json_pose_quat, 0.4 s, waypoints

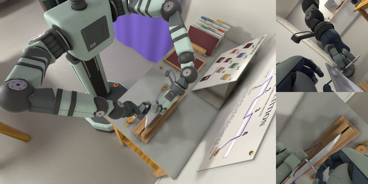R 516 -56 967, 16 98 -15, 14 -17 -98, 0, tips 15 33 90, 16 41 91, 6 38 53, -9 37 47. L 561 -65 979, -5 -35 -94, 2 94 -35, 10, tips 15 -23 91, 15 -55 92, 5 -37 62, -9 -34 56. Base. Camera 678 -334 1620, -33 38 -86, 75 66 0
{"right": {"position": [0.516, -0.056, 0.967], "rotation": [0.644, -0.758, -0.001, -0.106], "gripper": 0.000, "thumb": [0.015, 0.033, 0.090], "index": [0.016, 0.041, 0.091], "middle": [0.006, 0.038, 0.053], "ring": [-0.009, 0.037, 0.047]}, "left": {"position": [0.561, -0.065, 0.979], "rotation": [0.025, -0.015, -0.984, 0.178], "gripper": 0.010, "thumb": [0.015, -0.023, 0.091], "index": [0.015, -0.055, 0.092], "middle": [0.005, -0.037, 0.062], "ring": [-0.009, -0.034, 0.056]}, "base": [0.000, 0.000, 0.000]}

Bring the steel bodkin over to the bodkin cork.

{"right": {"position": [0.471, -0.064, 0.956], "rotation": [0.658, -0.738, -0.044, -0.146], "thumb": [0.016, 0.045, 0.083], "index": [0.018, 0.030, 0.083]}, "left": {"position": [0.517, -0.069, 1.004], "rotation": [0.125, 0.082, -0.951, 0.269], "middle": [0.005, -0.036, 0.062]}}
